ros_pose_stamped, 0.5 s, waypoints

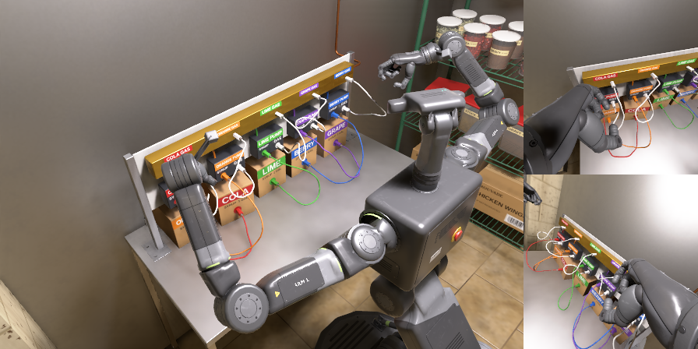R 341 -310 457, 21 42 -88, 79 47 41, 18, tips 17 24 106, 17 70 107, 7 43 74, -10 40 66, -21 39 59. L 404 394 434, 7 -55 -83, -100 -5 -5, 18, tips 17 -24 107, 17 -70 108, 7 -44 74, -10 -40 66, -21 -39 60. Base. Camera -329 769 1103, 61 -47 -64, -65 -76 -6
right_pose: {position: {x: 0.3413, y: -0.3099, z: 0.4566}, orientation: {x: -0.456, y: -0.856, z: -0.243, w: 0.009}}
right_gripper: {position: 0.0177}
right_thumb: {thumb_x: 0.0171, thumb_y: 0.0240, thumb_z: 0.1064}
right_index: {index_x: 0.0170, index_y: 0.0703, index_z: 0.1074}
right_middle: {middle_x: 0.0067, middle_y: 0.0432, middle_z: 0.0738}
right_ring: {ring_x: -0.0103, ring_y: 0.0403, ring_z: 0.0658}
right_little: {little_x: -0.0213, little_y: 0.0393, little_z: 0.0593}
left_pose: {position: {x: 0.4040, y: 0.3942, z: 0.4342}, orientation: {x: 0.688, y: -0.664, z: 0.228, w: 0.181}}
left_gripper: {position: 0.0183}
left_thumb: {thumb_x: 0.0169, thumb_y: -0.0236, thumb_z: 0.1066}
left_index: {index_x: 0.0169, index_y: -0.0700, index_z: 0.1076}
left_middle: {middle_x: 0.0066, middle_y: -0.0437, middle_z: 0.0738}
left_ring: {ring_x: -0.0096, ring_y: -0.0400, ring_z: 0.0660}
left_little: {little_x: -0.0210, little_y: -0.0387, little_z: 0.0599}
base: {forward: 0.0000, left: 0.0000, turn_left: 0.000}

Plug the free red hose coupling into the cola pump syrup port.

right_pose: {position: {x: 0.3415, y: -0.3098, z: 0.4566}, orientation: {x: -0.457, y: -0.856, z: -0.244, w: 0.010}}
right_gripper: {position: 0.0181}
right_thumb: {thumb_x: 0.0171, thumb_y: 0.0240, thumb_z: 0.1061}
right_middle: {middle_x: 0.0066, middle_y: 0.0432, middle_z: 0.0739}
right_ring: {ring_x: -0.0104, ring_y: 0.0402, ring_z: 0.0659}
right_little: {little_x: -0.0215, little_y: 0.0394, little_z: 0.0584}
left_pose: {position: {x: 0.3654, y: 0.3428, z: 0.4505}, orientation: {x: 0.568, y: -0.781, z: 0.242, w: 0.091}}
left_gripper: {position: 0.0189}
left_thumb: {thumb_x: 0.0165, thumb_y: -0.0229, thumb_z: 0.1067}
left_index: {index_x: 0.0171, index_y: -0.0700, index_z: 0.1078}
left_middle: {middle_x: 0.0066, middle_y: -0.0437, middle_z: 0.0739}
left_ring: {ring_x: -0.0097, ring_y: -0.0409, ring_z: 0.0661}
left_little: {little_x: -0.0207, little_y: -0.0386, little_z: 0.0600}
base: {forward: -0.0001, left: 0.0000, turn_left: 0.001}
